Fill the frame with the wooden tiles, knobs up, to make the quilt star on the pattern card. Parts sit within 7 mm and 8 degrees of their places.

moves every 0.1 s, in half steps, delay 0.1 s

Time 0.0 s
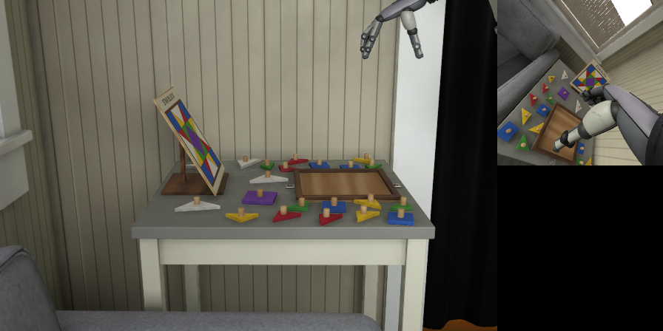C515 R571520520500600500404500527080t513490603i518589604m503590605r489590602e632459579

hold
Rm500499500
Ri498500500m500484499r500491501
Ri496500500m500463488r500464495
Ri496500500m501452468r502446473
Ri497500500m502463463r502455456
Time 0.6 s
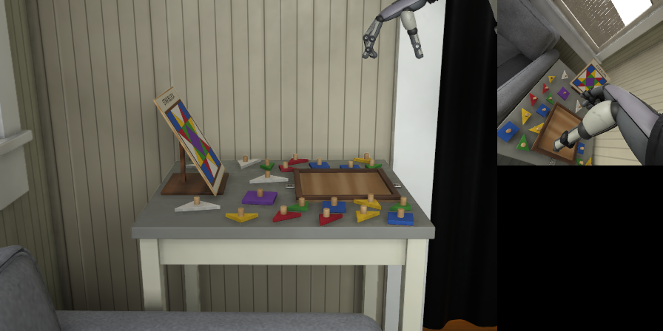C515 R571520520500600500404500527074t513490603i515589604m503563600r489567602e632459579

Rm502483472r502478459
hold
Rm500498494
Rm500500496r500501497
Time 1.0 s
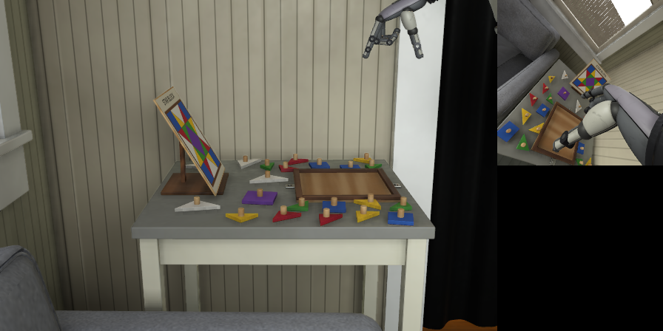C515 R571520520500600500404500527060t513489603i513589604m505537566r491533557e632459579

R500504500
R500516500e500516500
R500534500m500500499e500534500
R501550498e500550500
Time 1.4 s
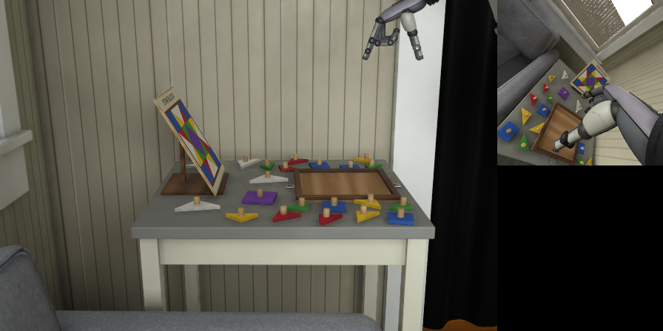C515 R571522521500600500404500527061t513489603i513589604m505537563r491534555e632461579

R501564498e498556499
R501562498e498556499
R500560500e498556499
R500554500e500554500
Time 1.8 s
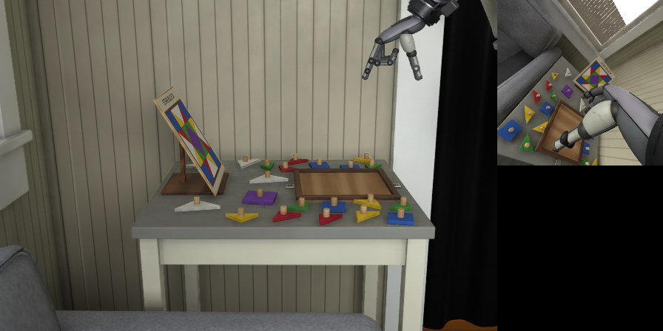C515 R571531520500600500404500527061t513489603i513589604m505537562r491534555e631468578

R500554500e500554500
R500554500e500554500
R500552500e500554500
R500548500e502554501
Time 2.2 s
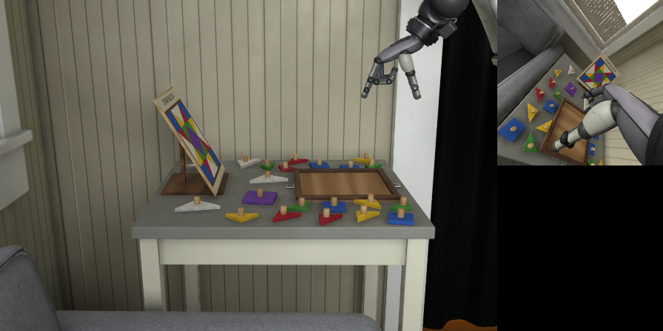C515 R571541520500600500404500527061t513489603i513589604m505537562r491534555e631479578

R500536500e504550501
hold
hold
hold
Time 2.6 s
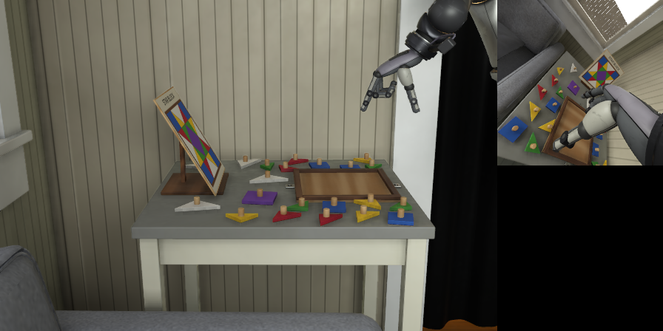C515 R571546521500600500404500526061t513489603i513589604m505537562r491534555e632485579

hold
R503500492t500502500i500499500
R507500488t500510501i500491501e490504498
R509500482t500513501i500487501e486508497
R509500482t500515501i500485501e484508498
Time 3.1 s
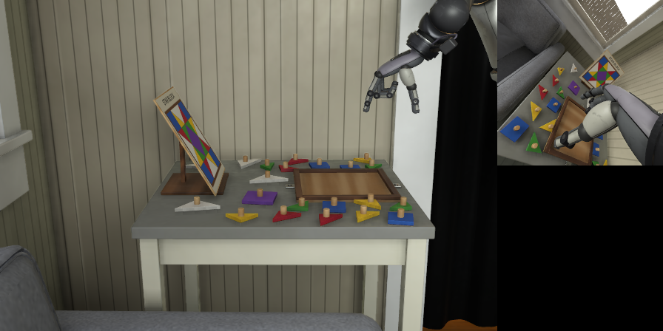C515 R571546519500600500404500526052t513495604i513583605m505537562r491534555e631486578

Rt500513500i500487500e488506498
R503500492t500512500i500487500
R501500496t500512500i500488500
Rt500507500i500496500
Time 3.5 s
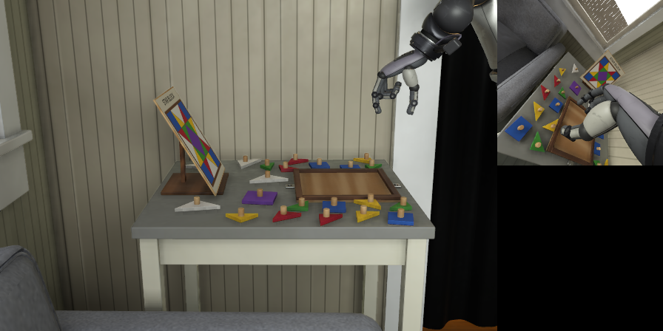C515 R572546517500600500404500527028t513511604i513566605m505537562r491534555e629487578

Rt500507499i500493499m500500499
Rt500499500i500497500m500500501
Rt500503500m500500501
R500502496497500501500t500506499i500495499m500499500
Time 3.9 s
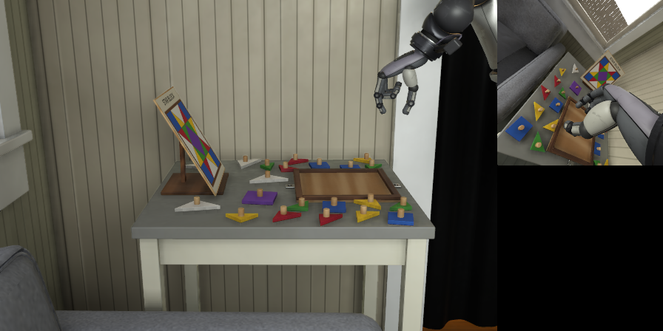C515 R572546517500600500404500527019t513517604i513560605m505537563r491534555e629487578

R497508490495500502500t502521495i502481495m500500497r500500498
R494516483490502505500t500501500i500499500m500500499r500499500
R491524473485502507500i499505501m500500501
R490532462478502507500m500500502r500500501
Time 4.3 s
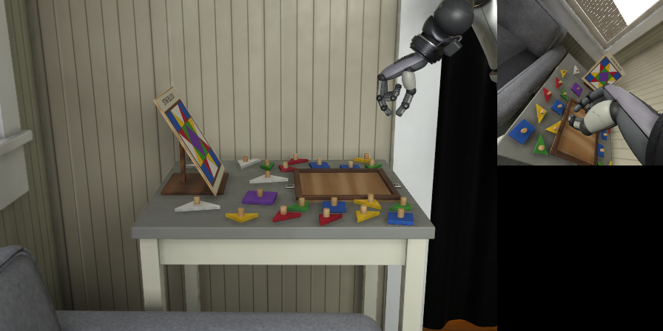C515 R571548515498600495404499527008t513524603i514554604m505536561r491533555e629487577

R491540454473502509500i499505501
R495546445467502507500e480514486
R498550437461500507500e478516485
R501552428455498507500e476518485
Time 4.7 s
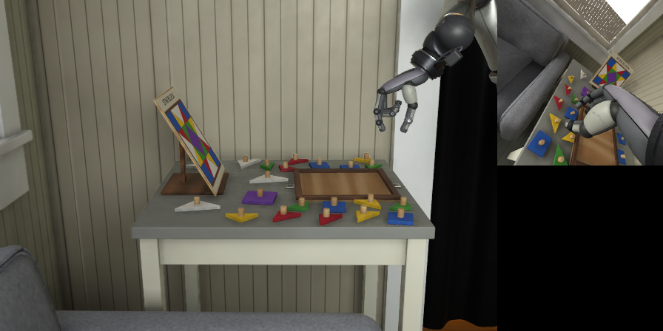C515 R570555506493597478404499528015t513520604i513559605m505536563r491534555e626489575

R505550423451496505500e477518483
R507540417447492506500e479518482
R506522419447484510500e484514486
R504502425452478514500
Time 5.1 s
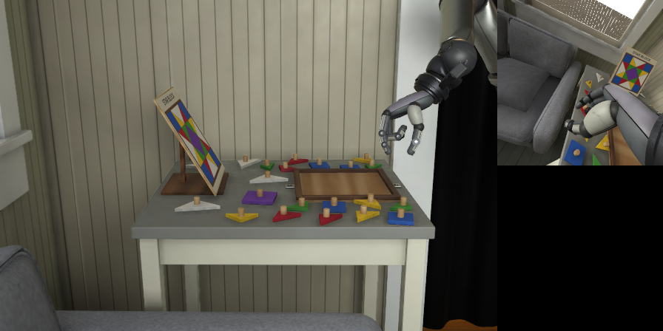C515 R570561494491589455403503525015t513520604i513559605m505536563r491534555e623491573

R505484434457474518500
R510474440463468518500e496504499
R518474445467464515500e497502501
R530478449472458511500e497502501
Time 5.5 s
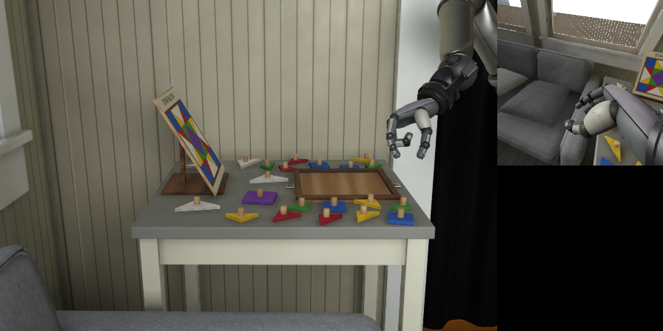C515 R572558481492573432400496507015t513520604i513559605m505536563r491534555e621493571

R543488454478456507500e497502501
R553500460485452501500e496502500
R562512470493452495500e496504500
R566526484501452492500e495504502
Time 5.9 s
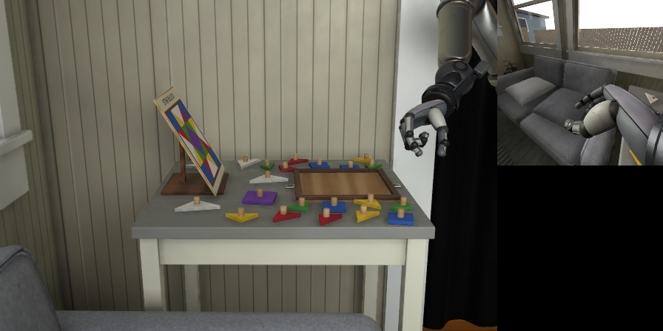C515 R578557474507566425401494485015t513520604i513559605m505536563r491534555e621493571

R567538497510454489500e495504502
R566550512519458488500e497502503
R560558527528462487500e497502501
R549566540536468490500e497502501
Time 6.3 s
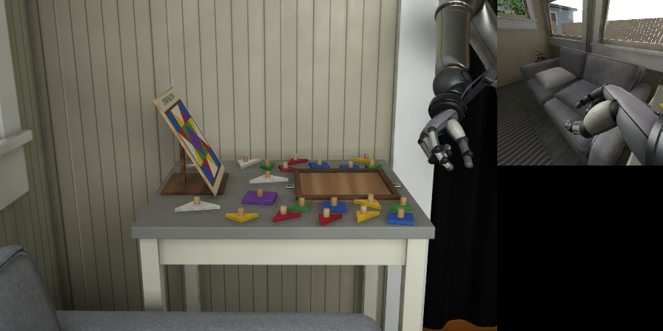C515 R590563474529569433408501461015t513520604i513559605m505536563r491534555e620494571

R537568550541474492500e497502501
R523570558546482496500e497502501
R510568566547488500500e497502501
R496564569548494507500e498502499
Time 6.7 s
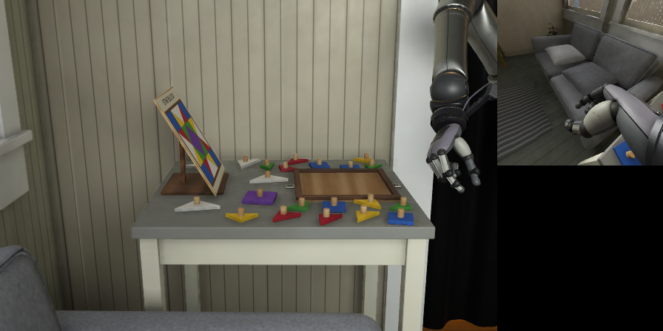C515 R597575483541580456415516450015t513520604i513559605m505536563r491534555e620494571

R484556571546498513500e498502499
R474548569542502518500e498502499
R465540566539506521500e498502499
R458530561533508525500e498502499
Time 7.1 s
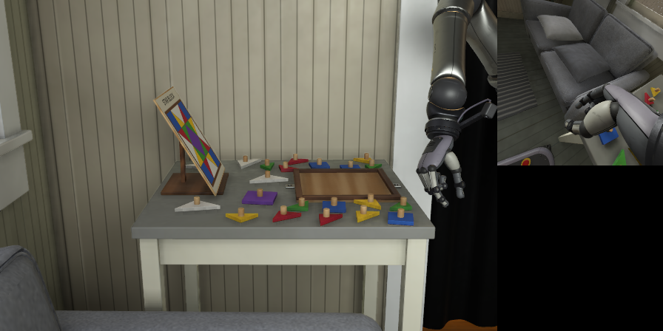C515 R594585495536591478414523454015t513520604i513559605m505536563r491534555e620494571

R455522554530510528500e498502499
R453514547526510529500e498500499
R453508540521510529500e499500497
R456502533516508527500e499500497
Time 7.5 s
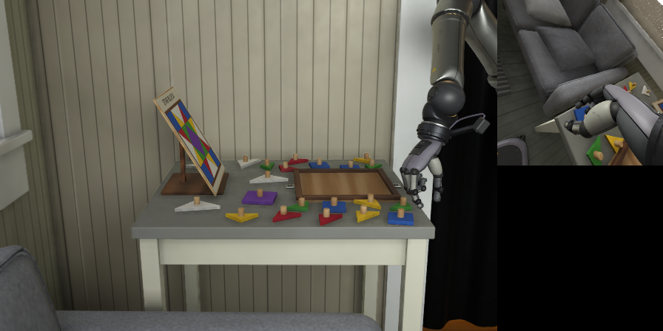C515 R586589504521597492409517463015t513520604i513559605m505536563r491534555e619495572

R461498526512508526500e500500500
R465496521509506522500
R470494517506506519500e500500500
R476494513505504517500
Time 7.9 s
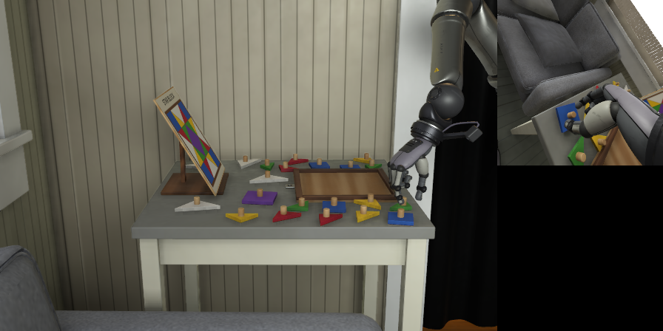C515 R579589509507600498406506467015t513520604i513559605m505536563r491534555e619495571

R482496508502502511500e497502501
R490498505502502507500e497502501
R495498502
R498498499501500503500
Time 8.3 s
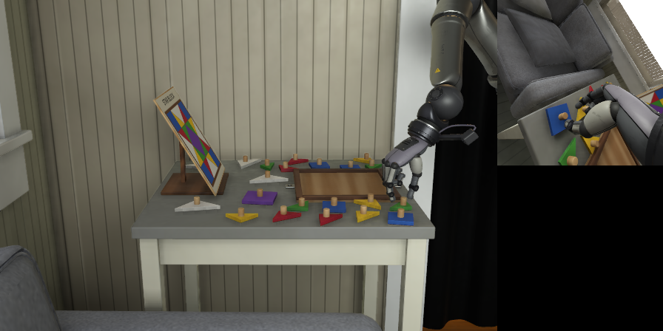C515 R576588511501600500405501469015t513520604i513559605m505536563r491534555e619495571

hold
hold
hold
R500504500t500501500i500499500
R501528498t500505500i500495500
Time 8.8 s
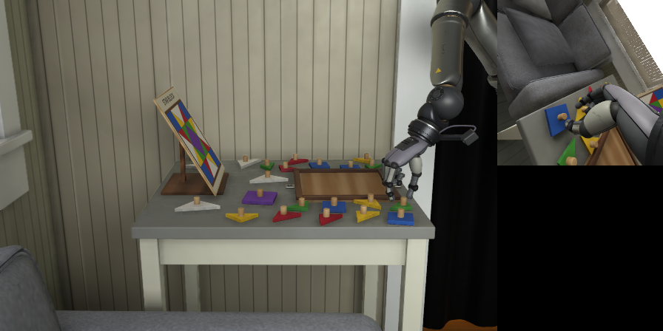C515 R576588510500600500405500469015t513520604i513559605m505536563r491534555e619495571

R501554496e470532484
R502554494i500495500e464538493
R501536496t500504500i500495500e469532503
R500516500i501495500e480518508
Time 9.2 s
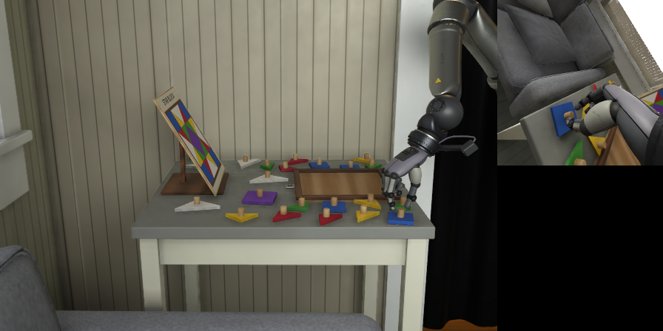C515 R576594510500600500405500469009t513524604i513555605m505536563r491534555e615498569

R500504500t500503500i501495500
Rt500504500i501494500
Rt500504500i500497500
Rt500503499i500496498m500500499
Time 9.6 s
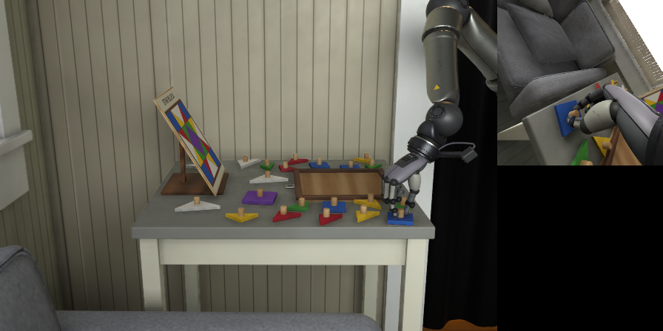C515 R576596510500600500405500469004t513527604i514550606m505536563r491534555e613500570

R500498500t500507498i501492497m500500498r500500498
R500484500t500508497m500500497
R500468500t501509497i502491497r500500498
R501456509500498500500m500500497r500500498
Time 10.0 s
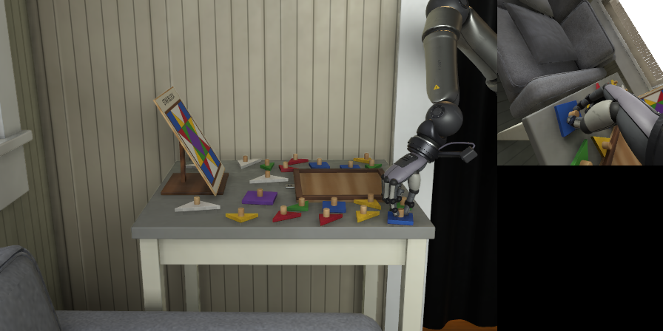C515 R576595510500600500405500469002t513528604i513549605m505536560r491534553e614499571

R501454522500494500500i501491497r500500498
R498456546500492500500t501508498m500500497r500500498
R495464571500490500500
R493474593500488500500m500500497r500500498
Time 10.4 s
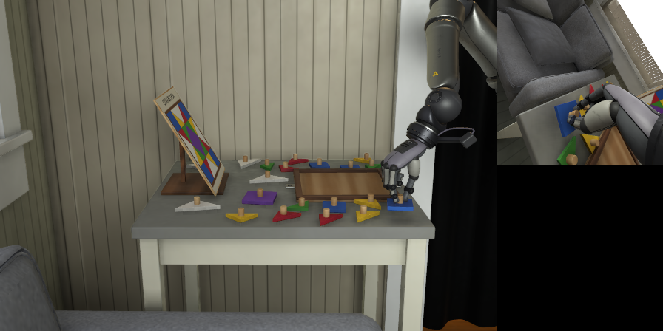C515 R576589513500600500406500467002t513528604i513548605m505537558r491534552e617496576

R492484608500486500500
R492492614500486500500
R492496614500488500500m500500498r500501498
R493500606501488498500
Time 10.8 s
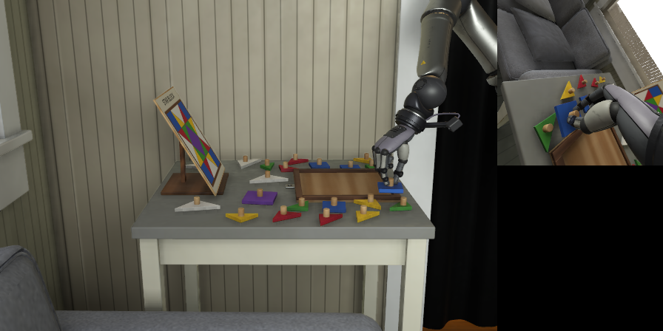C515 R574585530500600500408500460002t513527604i513548605m505537555r491534550e621493591

R494506592501488498500
R495514566500490500500m500501499r500501499
R497522542500492500500
R499530521
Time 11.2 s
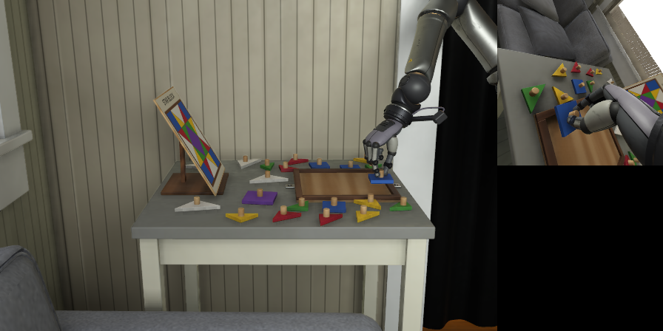C515 R573586546500600500412500453003t513527604i513548605m506537553r491535548e626495606

R499532508
R499524502
hold
hold
